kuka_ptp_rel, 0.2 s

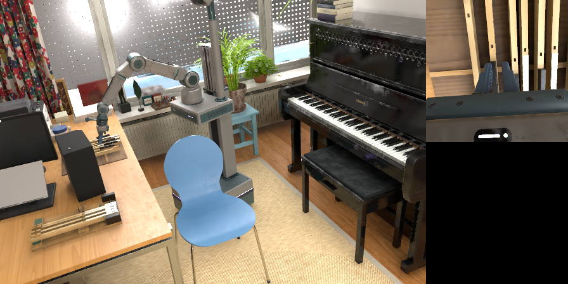R joints 7 55 -7 85 11 23 -3, 704 -136 84, 30 -8 -95, -28 -96 0, 16. Torso joints 542. Base. Camera 1326 2060 1039, -50 -74 -44, -79 60 -12

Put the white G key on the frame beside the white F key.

PTP_REL {A1 2.73, A2 -1.90, A3 1.33, A4 4.17, A5 -0.16, A6 -2.41, A7 -2.39}
